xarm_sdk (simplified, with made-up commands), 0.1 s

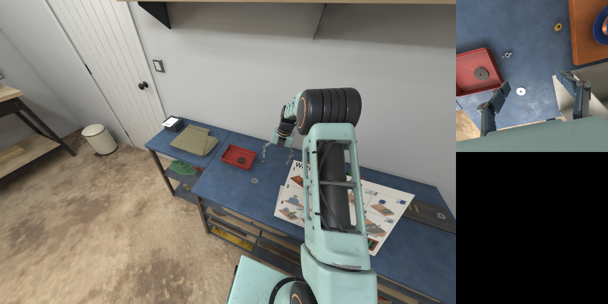R 617 131 921, 0 -1 -100, -4 -100 1, 112. Base. Camera -5 165 1543, 65 26 -71, 37 -93 0
arm.set_servo_cartesian([617.0, 130.5, 920.7, 179.6, -0.3, -2.2])
arm.set_gripper_position(691)
base.move(0.0, 0.0, 0.0)

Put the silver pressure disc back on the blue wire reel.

arm.set_servo_cartesian([582.2, 166.1, 905.7, 179.8, -0.2, -2.2])
base.move(0.0, -0.1, 0.0)
